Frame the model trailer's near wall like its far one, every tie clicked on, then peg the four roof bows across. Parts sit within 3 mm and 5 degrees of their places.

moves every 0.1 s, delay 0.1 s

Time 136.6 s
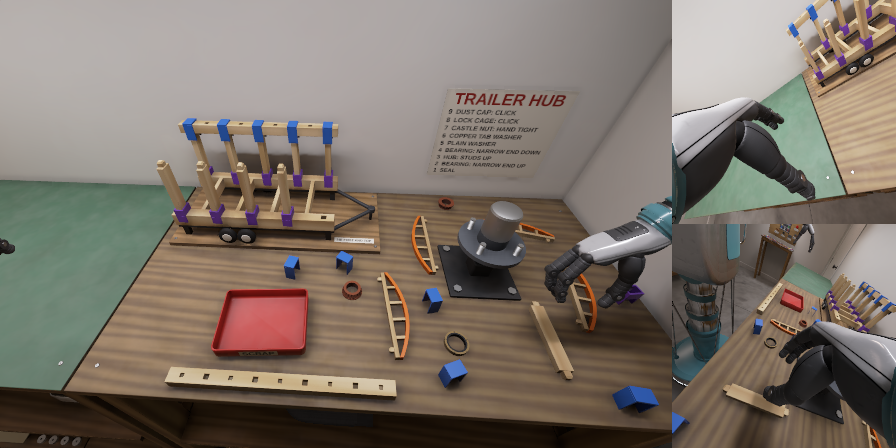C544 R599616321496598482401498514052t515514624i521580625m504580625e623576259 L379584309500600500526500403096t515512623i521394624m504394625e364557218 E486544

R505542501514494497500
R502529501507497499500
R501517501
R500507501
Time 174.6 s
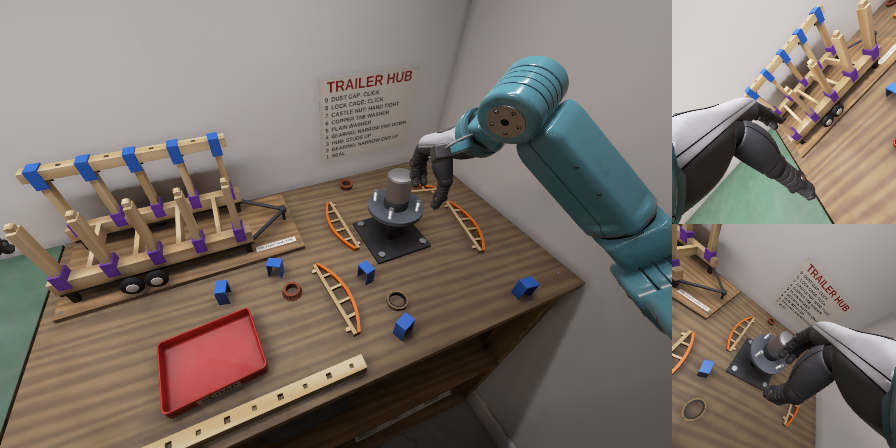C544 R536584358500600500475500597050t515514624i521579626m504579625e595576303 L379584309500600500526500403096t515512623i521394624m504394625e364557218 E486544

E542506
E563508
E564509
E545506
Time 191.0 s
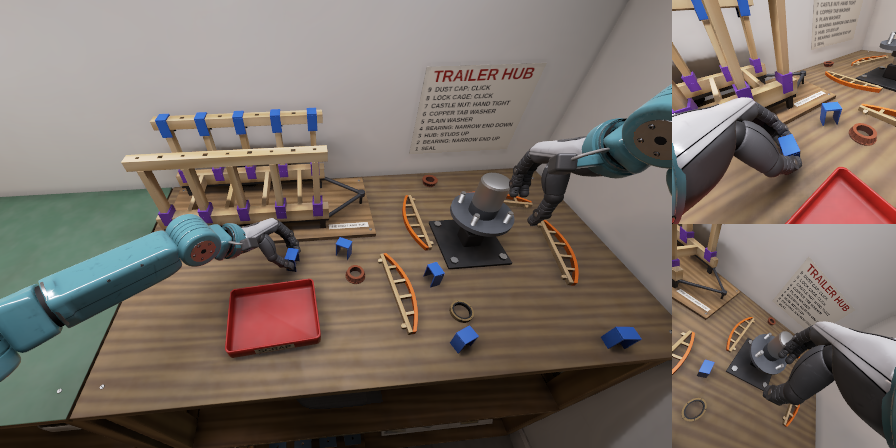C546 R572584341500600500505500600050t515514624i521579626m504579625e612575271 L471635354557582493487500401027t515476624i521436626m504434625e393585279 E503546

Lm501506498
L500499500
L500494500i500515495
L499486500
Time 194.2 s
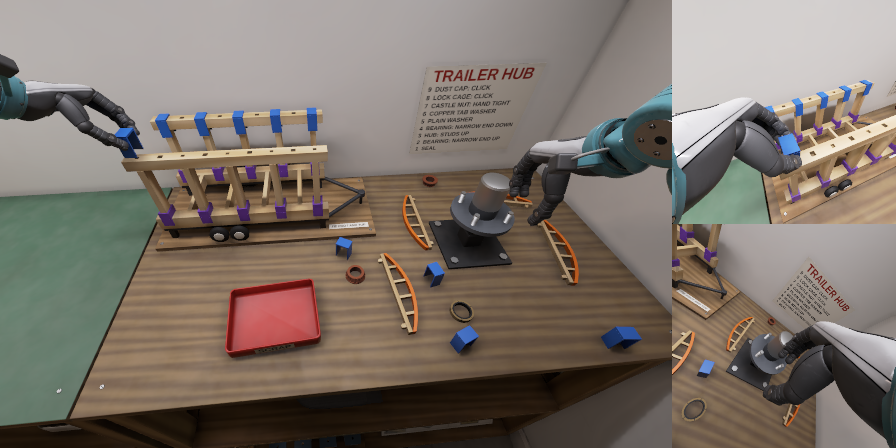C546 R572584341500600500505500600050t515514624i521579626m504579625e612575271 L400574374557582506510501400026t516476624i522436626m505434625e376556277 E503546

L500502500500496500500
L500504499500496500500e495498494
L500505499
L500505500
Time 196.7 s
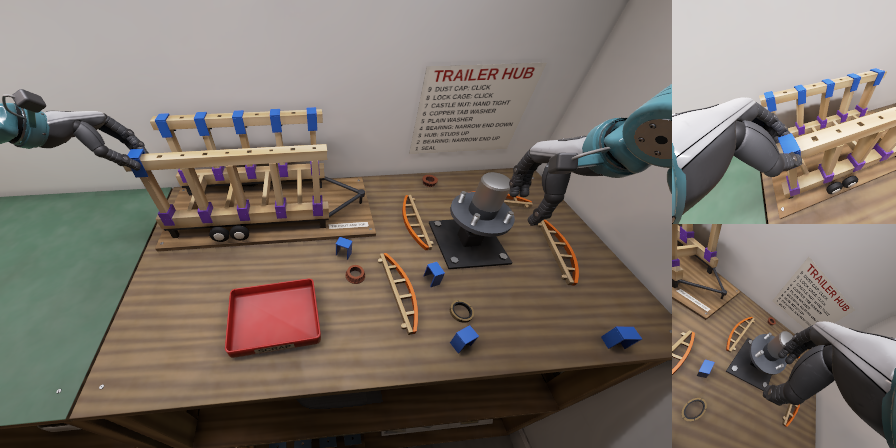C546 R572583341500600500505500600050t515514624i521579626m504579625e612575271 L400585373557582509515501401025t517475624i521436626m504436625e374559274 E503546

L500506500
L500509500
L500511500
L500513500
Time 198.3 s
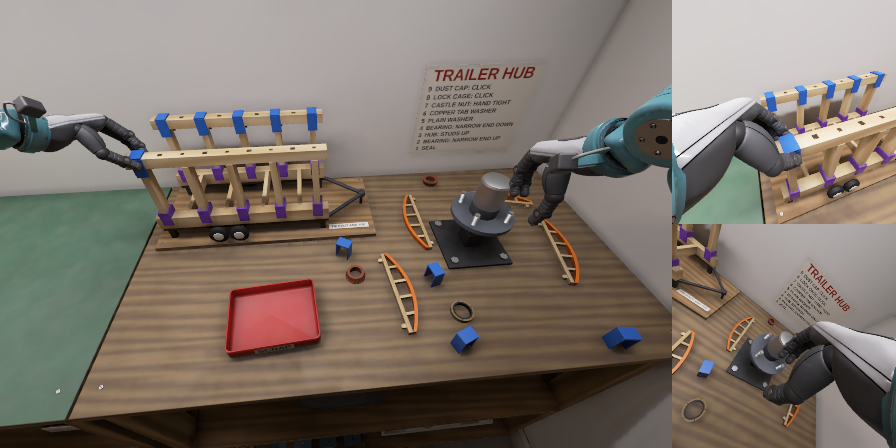C546 R572583341500600500505500600050t515514624i521579626m504579625e612575271 L400586374559580511514503401024t517475624i521436626m504436625e375560273 E503546

hold
Lt503460483i499528488m501514495
Lt501485496i500510497m500505498
L499503501t500501500i501500500m500499500
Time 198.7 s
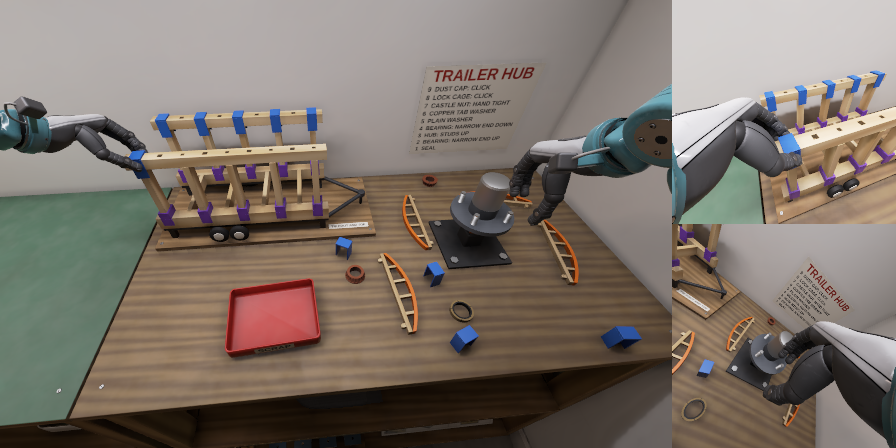C546 R572583341500600500505500600050t515514624i521579626m504579625e611575271 L399586374559580511515503401025t517475624i520435626m504435625e375560274 E503546

Lt500501500i501499500
L500502500t500501500i500498500m500498500
Lt499501500i499498500m500498500
L499499500t499504500i500495500m500494500
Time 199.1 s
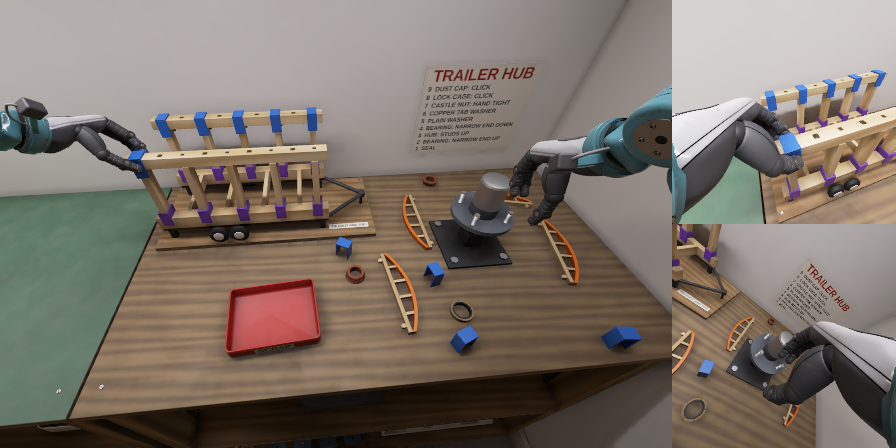C546 R572584341500600500505500600050t515514624i521579626m504579625e612575271 L399586374558580511515503401031t517478624i521433626m504433625e375560273 E503546

L495493500t498508499i500490499m500489500
L490486499t498508499i500489499m500488500
L487482497t499505500m500493500
L487483497i500496500
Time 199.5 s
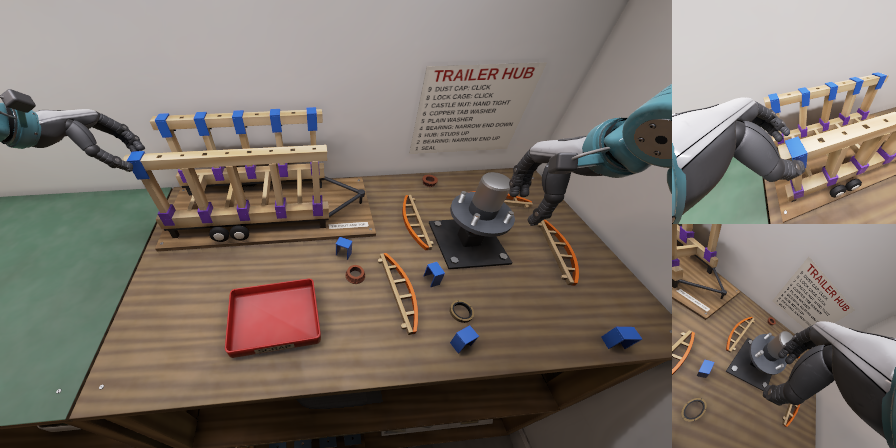C546 R572584341500600500505500600050t515514624i521579626m504579625e612575271 L396582373558580511515503401050t516486624i521422625m503421625e374559273 E503546

L492490499t500500501m501500500
L497496500
hold
hold
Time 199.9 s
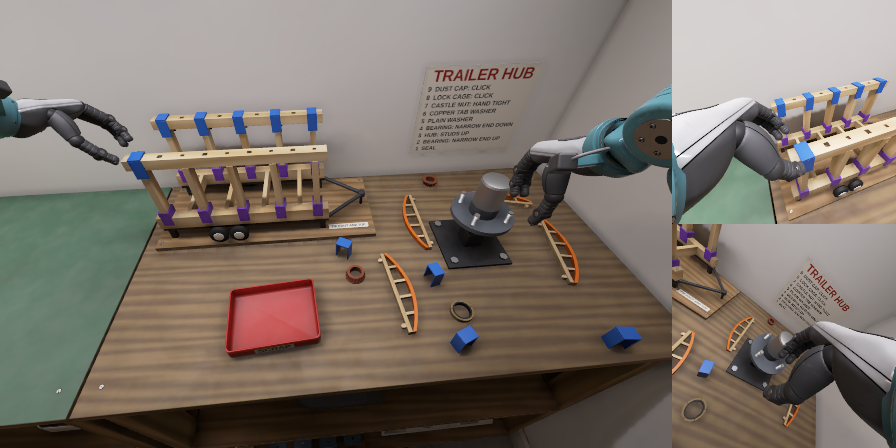C546 R572584341500600500505500600050t515514624i521579626m504579625e612575271 L394579373558580511515503401051t515486625i521421625m504421625e374557273 E503546

L508496498500498500500t500502500i500497500m500497500
L518490497501495499500t500503500i500496500m500496500
L532480494501491499500
L545473491501488498500
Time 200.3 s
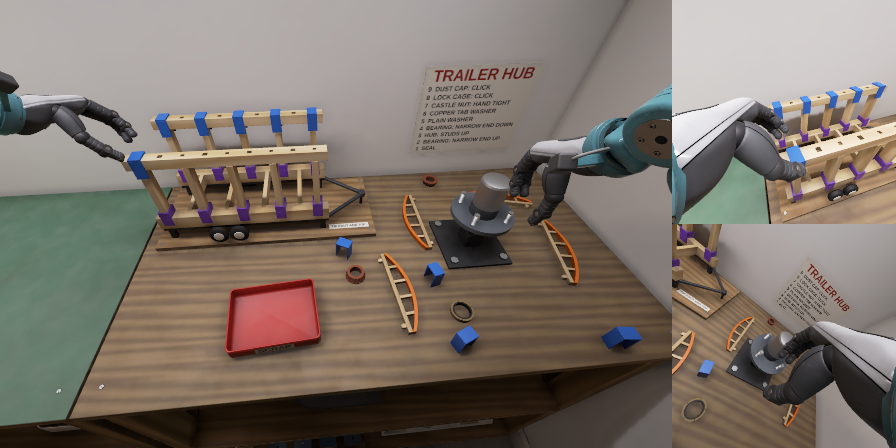C546 R572584341500600500505500600050t515514624i521579626m504579625e612575271 L399576372558580515520503402056t515488625i521418625m504418625e373557272 E503546

L555473489501486498500
L559479488501485497500
L563488488500484497500
L565497488500483497500e516505524
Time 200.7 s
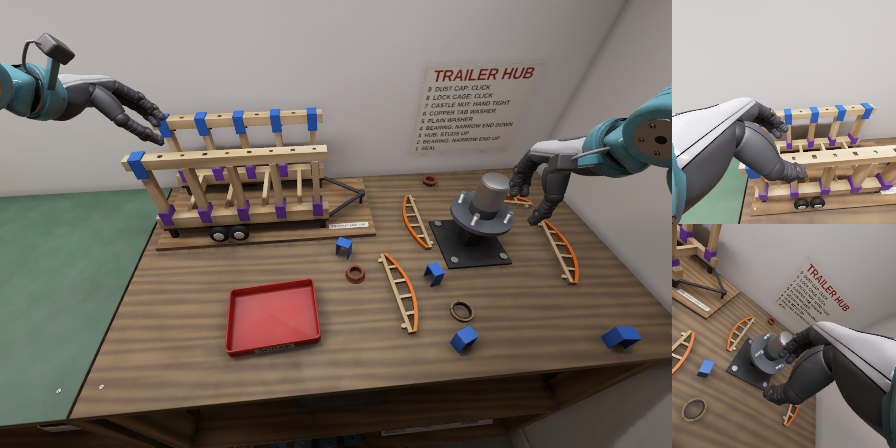C546 R572584341500600500505500600050t515514624i521579626m504579625e612575271 L422566368556578528540504408057t515489625i521417625m504417625e372555271 E503546

L564505488501483497500
L562512488502484497500
L558524489502485497500
L555534490501486497500
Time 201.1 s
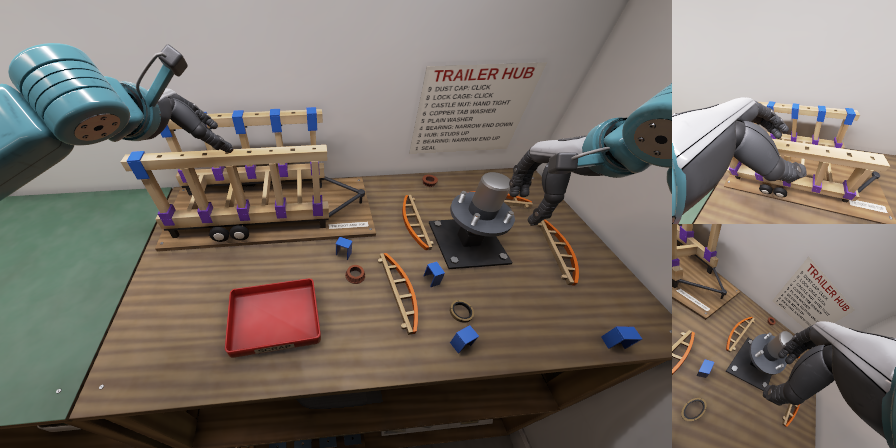C546 R572583341500600500505500600050t515514624i521579626m504579625e612575271 L452571363549575544563504422057t515489625i521417625m504417625e386562286 E503546

L553539490501486497500e546527526
L552541490501486498500e550527522
L549544491501487498500e552529516
L547547491501488498500e552530510
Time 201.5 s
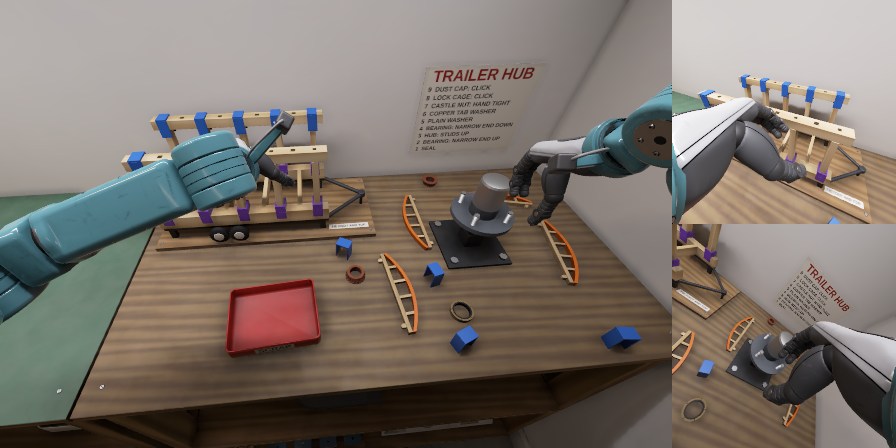C546 R572584341500600500505500600050t515514624i521579626m504579625e612575271 L474588360542573554577502437057t515489625i521417625m504417625e406574296 E503546

L543551492501489498500e550529503
L539553492500490499500e548528497
L536554493500490499500e546526493
L534553493501491499500e543523490
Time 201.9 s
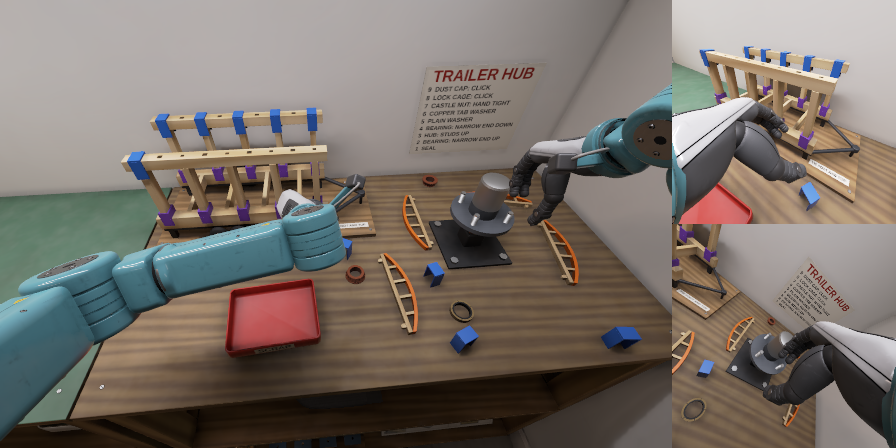C546 R572584341500600500505500600050t515514624i521579626m504579625e612575271 L489608357536572560585501448057t515489625i521417625m504417625e422583297 E503546

L526547495501494499500e534519489
L516540497500496499500e523515489
L507528498e512509492
L502517499e504505496
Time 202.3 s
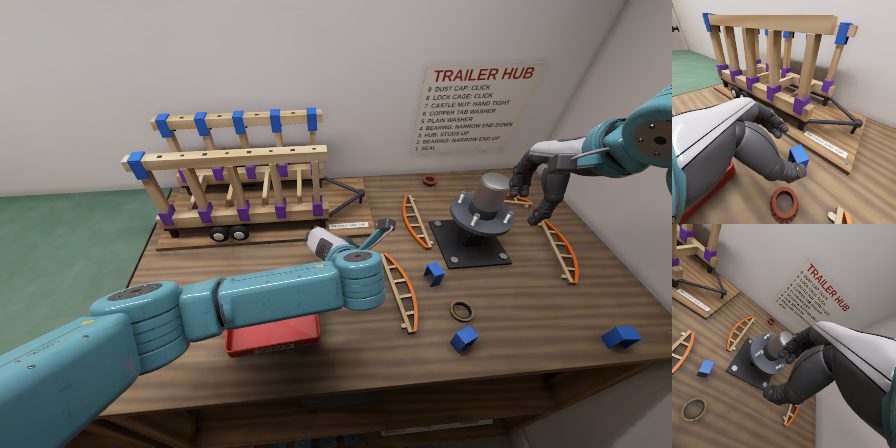C546 R572584341500600500505500600050t515514624i521579626m504579625e612575271 L499627356531571563590500456057t515489625i521417625m504417625e438592292 E503546

L500507500
hold
hold
hold
hold
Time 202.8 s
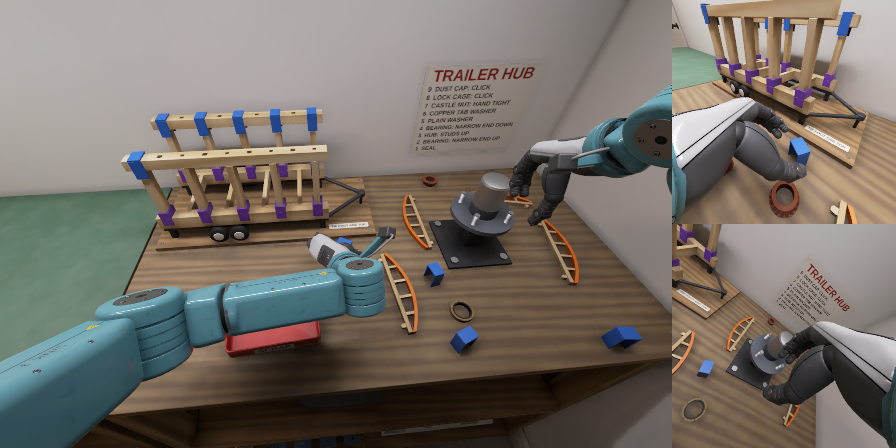C546 R572584341500600500505500600050t515514624i521579626m504579625e612575271 L499629355531571563590500456057t515489625i521417625m504417625e439593291 E503546

L499503504t500495500i500505500m500505500
L499506507500501500500
L501509510500502500500t500495500i500505500m500505500
L503512512t500496500i500505500m500505500
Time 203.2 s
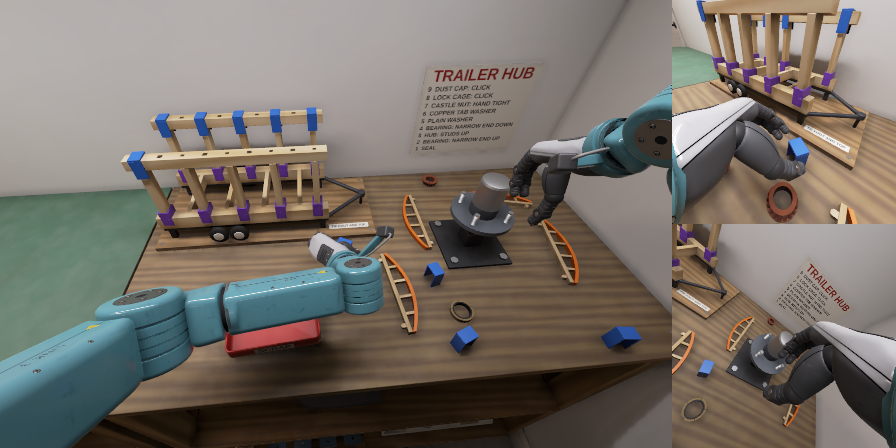C546 R572584341500600500505500600050t515514624i521579626m504579625e612575271 L499631358532571563589500454048t516485625i521421625m504422625e439593291 E503546

L504511511t500496500i500505500m500505500
L503508507t500496500i500505500m500505500
L501504504t499496500i500505500m500505500
Lt499495500i500505500m500505500
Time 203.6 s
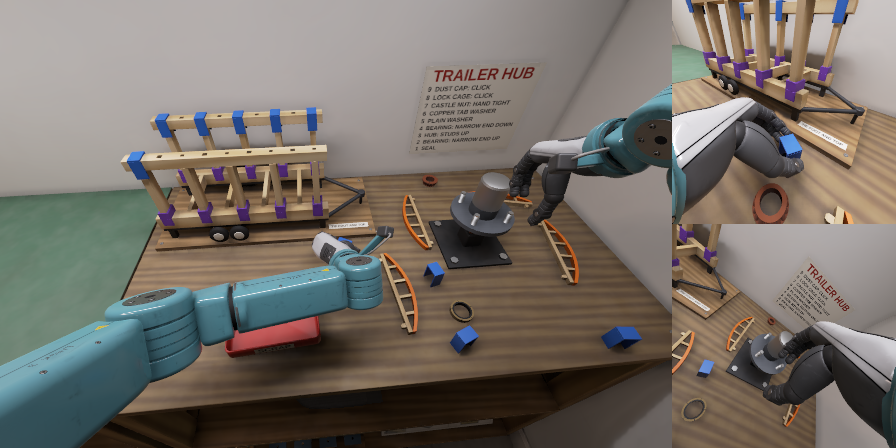C546 R572584341500600500505500600050t515514624i521579626m504579625e612575271 L500635361532571563589500454039t516481625i521427625m504427625e441593291 E503546

Lt500495500i500505500m500505500
Lt500494500i500505500m500505500
Lt500494499i500505500m500505500
Lt500498499i500501500m499500500
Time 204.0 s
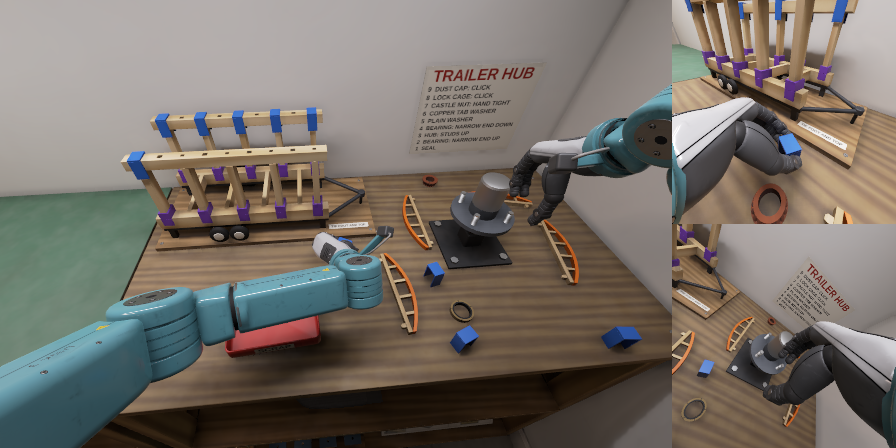C546 R572584341500600500505500600050t515514624i521579626m504579625e612575271 L500635362532571563589500454029t515476625i521432625m504433626e442593291 E503546

Lt501491498i500504499m500502499
Lt501483496i500509497m500504498
Lt502479494i500512496m500507497
hold
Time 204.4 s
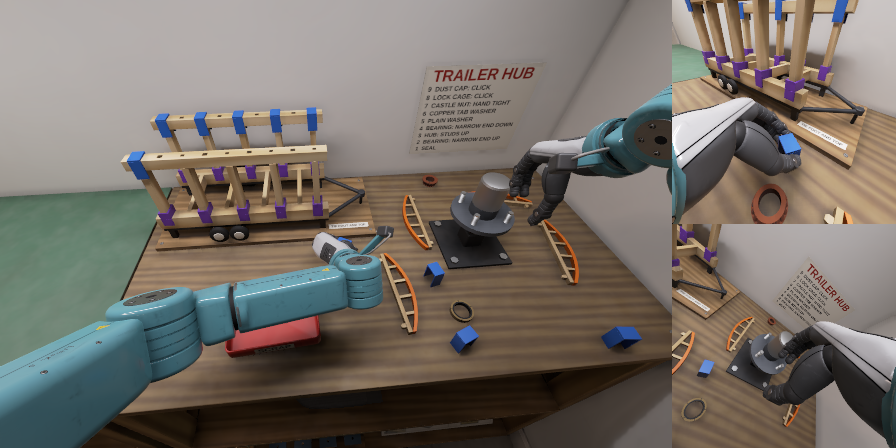C546 R572584341500600500505500600050t515514624i521579626m504579625e612575271 L500635362532571563589500454027t515474624i521433625m504433625e442593291 E503546

Li499513496m500507497
hold
L500499500
L500494500
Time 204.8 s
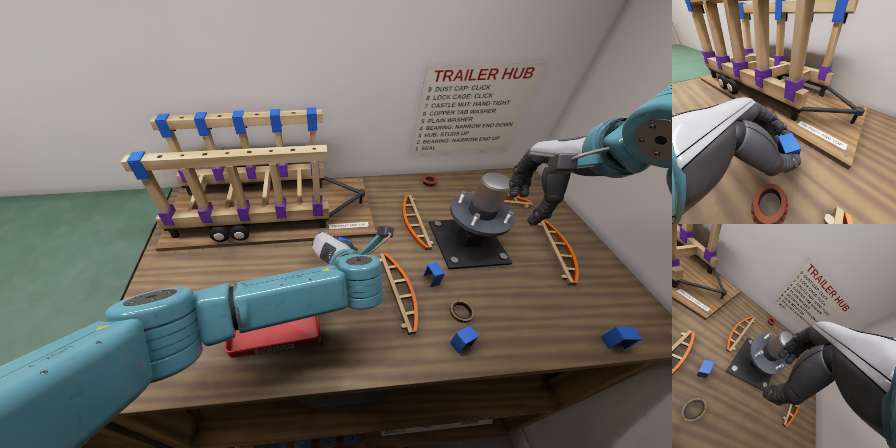C546 R572584341500600500505500600050t515514624i521579626m504579625e612575271 L500635362532571563589500454026t515474624i521433625m504433625e442593291 E503546

L500486500
L498474499499501500500e492491508
L494464498496502501500e487486512
L484458495490504503500e478482514
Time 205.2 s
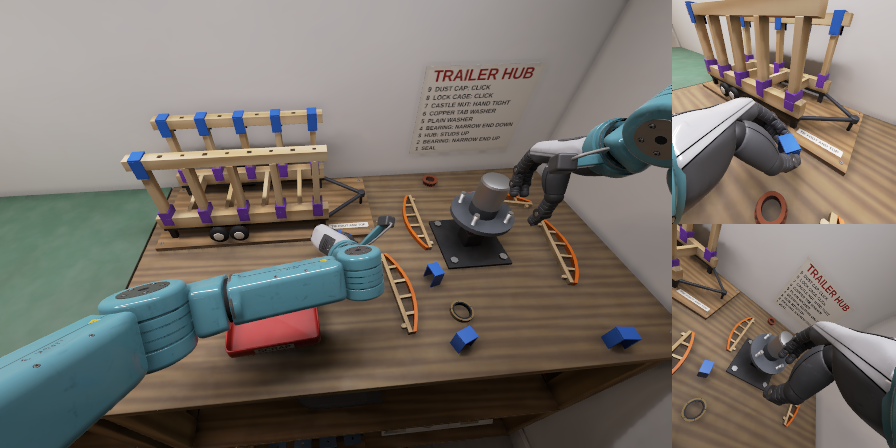C546 R572584341500600500505500600050t515514624i521579626m504579625e612575271 L499625361533572561588499453026t515474624i521433625m504433625e438589294 E503546

L474455492484506505500e472478514
L466454490480509506500e467474514
L461454490478511506500
L457456493479513503500
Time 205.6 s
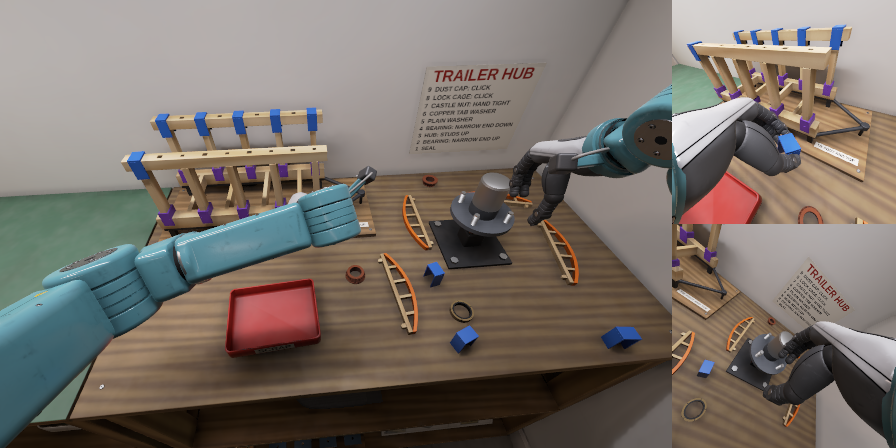C546 R572584341500600500505500600050t515514624i521579626m504579625e612575271 L485606356533588535582492444026t515474624i521433625m504433625e425579300 E503546

L455458497482515499500
L453460500485517495500e453474496
L451461503488518493500e449468492
L450464508493519492500e449472485
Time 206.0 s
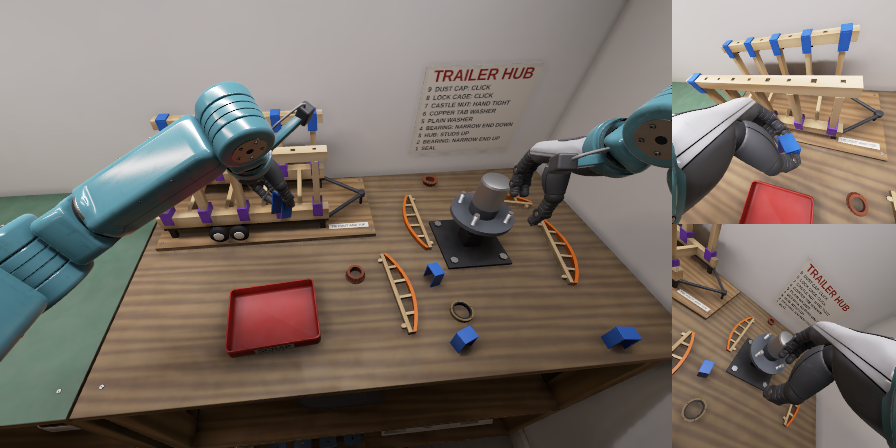C546 R572584341500600500505500600050t515514624i521579626m504579625e612575271 L466589354542590506566474429026t515474624i521433625m504433625e405568298 E503546

L449468512499519490500e453482478
L448471517505520488500
L447474520509520487500e466499473
L447477524514518487500e474503476
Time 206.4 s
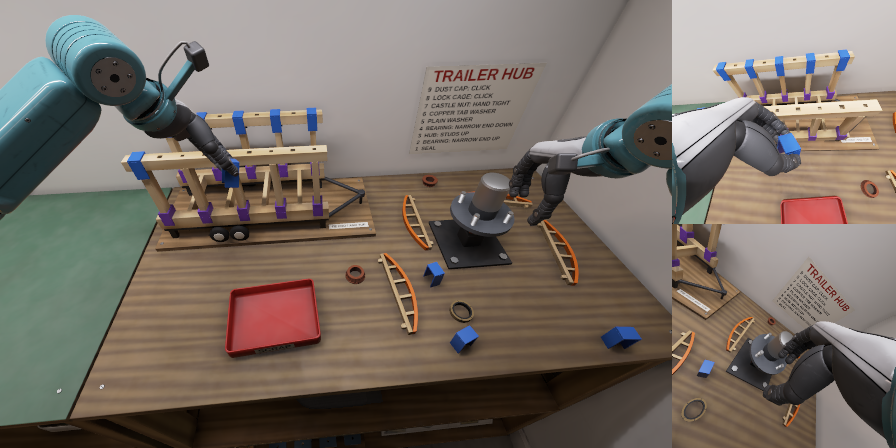C546 R572584341500600500505500600050t515514624i521579626m504579625e612575271 L444576361557582496538470412026t515474624i521433625m504433625e388563288 E503546

L449481527518517488500
L453487528521515491500
L459493526521511493500
L471503519516507495500
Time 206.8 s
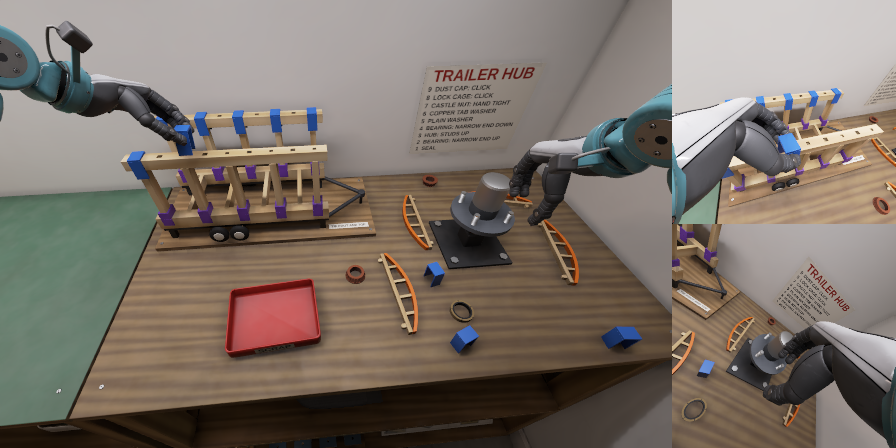C546 R572584341500600500505500600050t515514624i521579626m504579625e612575271 L427569371567574503516489402026t515474624i521433625m504433625e383564282 E503546

L484511511510504497500t501481495m501507498
L494513505
L499510501
L501505500
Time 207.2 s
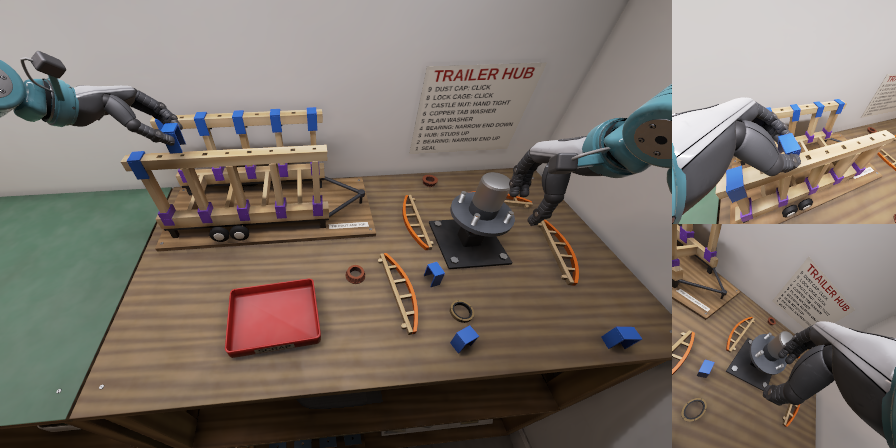C546 R572584341500600500505500600050t515514624i521579626m504579625e612575271 L420573375571570508510501401026t515474624i521433625m505433625e382568280 E503546

hold
hold
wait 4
L500501500500501500500
L501502500500503501500
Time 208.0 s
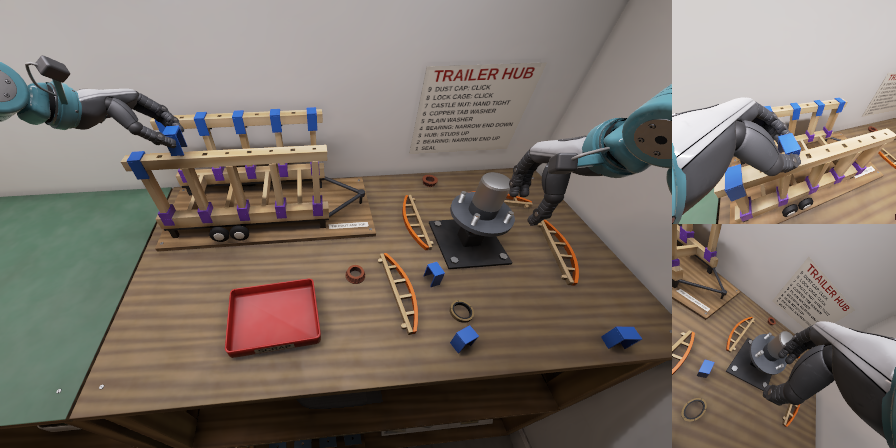C546 R572584341500600500505500600050t515514624i521579626m504579625e612575271 L420574375570571508511501401026t515474624i521433625m505433625e382568280 E503546

L502503500
L502505500
L501506500
L500505500
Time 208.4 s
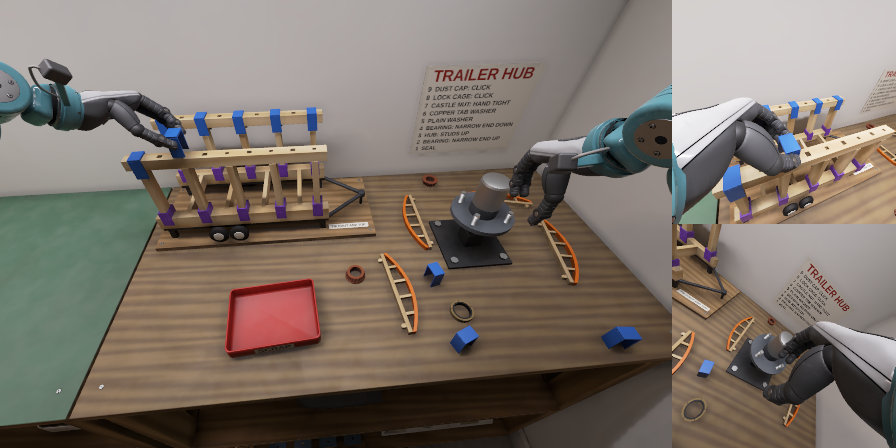C546 R572584341500600500505500600050t515514624i521579626m504579625e612575271 L421575375570571506508501400026t515474624i521433625m505433625e383568281 E503546

L499505500
L500505500
L500504500
hold
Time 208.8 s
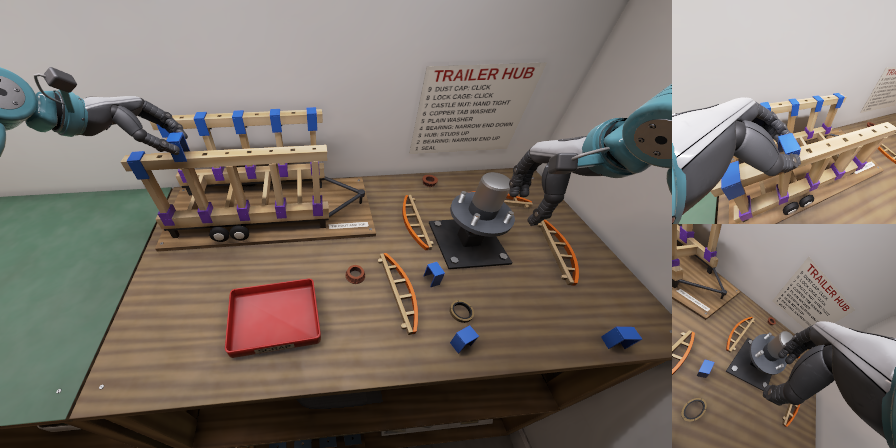C546 R572584341500600500505500600050t515514624i521579626m504579625e612575271 L421577375570571506508501400026t515474624i521433625m505433625e383569280 E503546

hold
hold
L500501500t503468488i499521493m500512496
L500504500t506453476i499532486m500518493
L500506499t507451473i499533485m500519492
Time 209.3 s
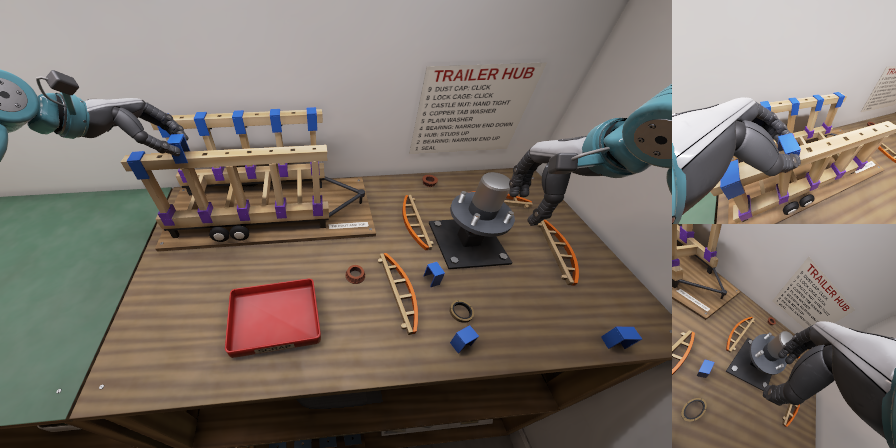C546 R572584341500600500505500600050t515514624i521579626m504579625e612575271 L421578375570571506508501400025t515474624i521434625m504434625e383570280 E503546

L500506499t507450472i499533484
L500505500
L500506500i499534484m501519491
L500506500
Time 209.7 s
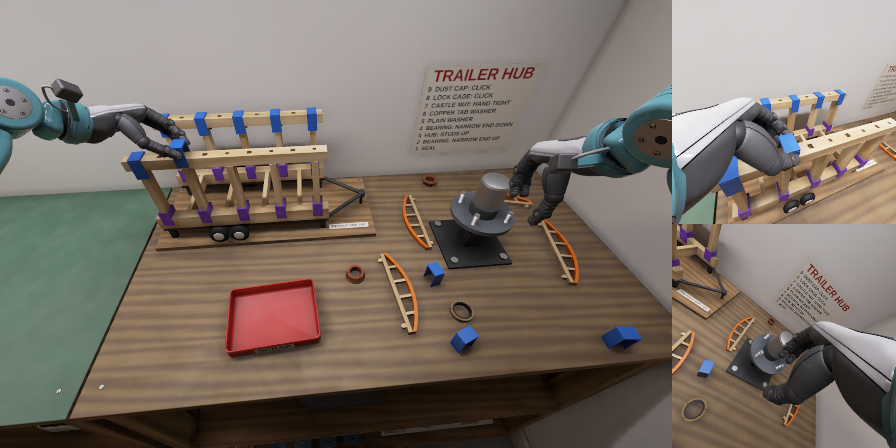C546 R572584341500600500505500600050t515514624i521579626m504579625e612575271 L421580375570571506508501400025t514473624i522434625m504433625e383571279 E503546

L500506500
L500506500
L500506500
L500506500
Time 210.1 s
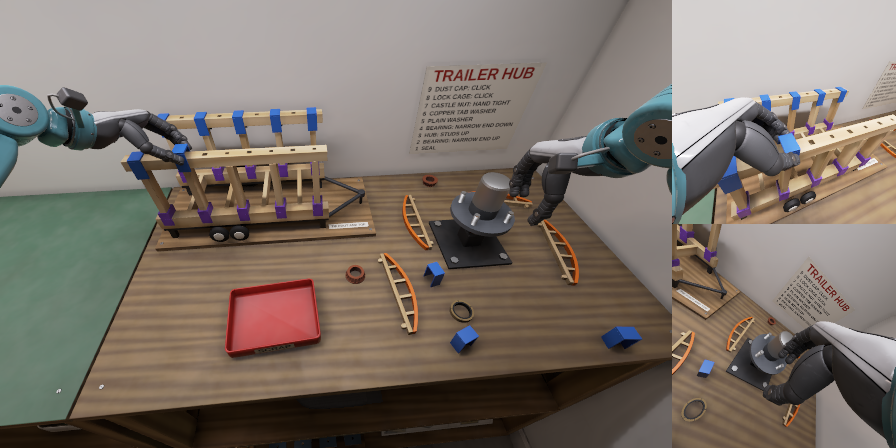C546 R572584341500600500505500600050t515514624i521579626m504579625e612575271 L421583375570571506508501400025t514473624i521434625m504433625e383572279 E503546

L500506500
L500505500
L500505500
L500506500
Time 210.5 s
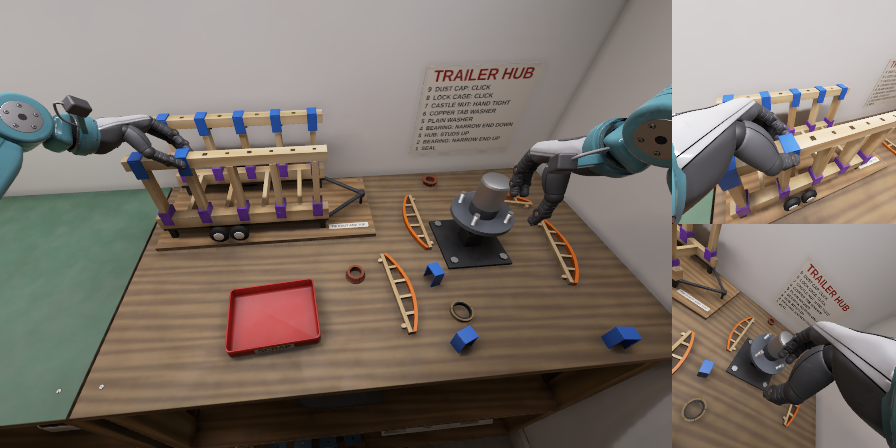C546 R572584341500600500505500600050t515514624i521579626m504579625e612575271 L421585375570571506508501400025t515473624i521434625m504433625e383573278 E503546

L500507500
L500509500
L500512500
L500514500
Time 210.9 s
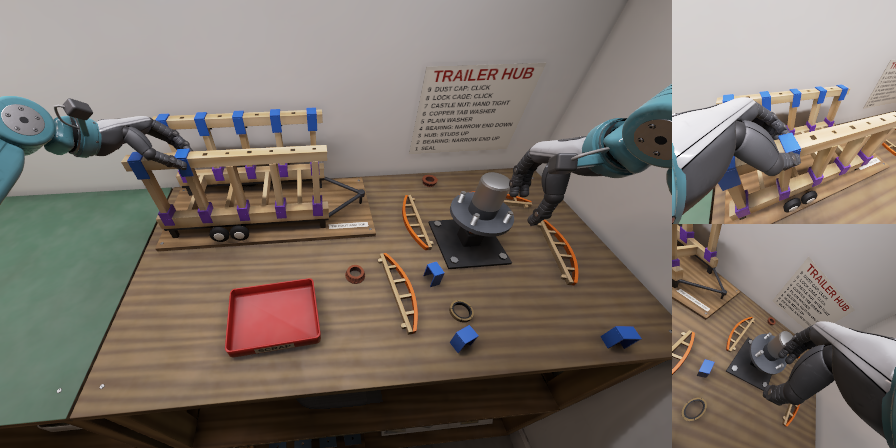C546 R572584341500600500505500600050t515514624i521579626m504579625e611575271 L421586375570571507508502400024t516473624i521434625m505434625e383573279 E503546

L500516500
L500518500
L501520500
L501522499
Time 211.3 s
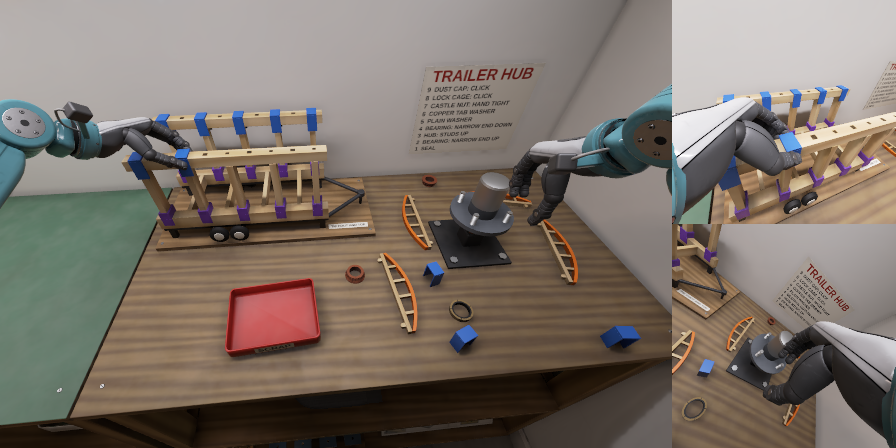C546 R572584341500600500505500600050t515514624i521579626m504579625e611575272 L420586376571570508508503400024t517473624i521433625m505434624e383574279 E503546

L501524499
L501526500
L501528500
R499501503 L499502503500500500500
